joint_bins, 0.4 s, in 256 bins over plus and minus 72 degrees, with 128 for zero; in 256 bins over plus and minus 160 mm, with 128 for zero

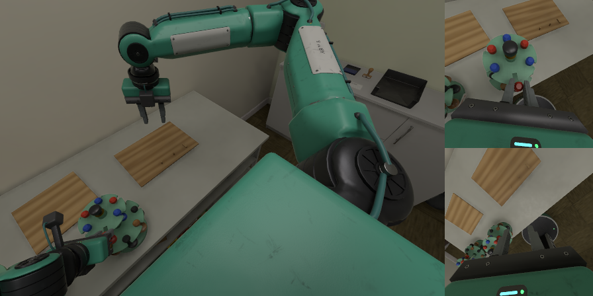R joints 107 50 -101 113 99 -82 96, 545 -208 401, 7 8 -99, -55 -83 -11, 39. L joints 92 38 -123 138 -152 61 -93, 432 81 228, 47 -32 -82, -57 -82 0, 19. Torso joints 785. Base. Camera 109 -55 770, 44 -45 -78, -71 -70 0

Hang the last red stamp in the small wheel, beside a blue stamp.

128 128 128 128 128 128 128 90 128 126 130 122 131 126 128 34 128 128 128 128
